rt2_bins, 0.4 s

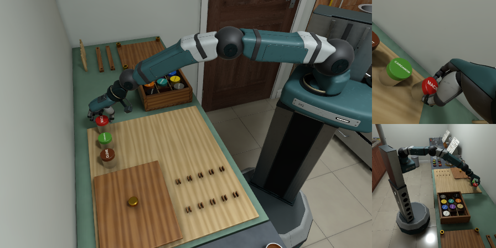R 505 -675 86, -3 -22 -98, 69 -71 14, 30, tips 15 15 124, 15 77 125, 6 44 71. Base. Camera 921 7 767, -60 -40 -70, -56 83 1

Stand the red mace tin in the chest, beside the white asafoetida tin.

0 107 125 185 129 129 123 213 128 128 128 128 128 128 128 128 126 128 128 128
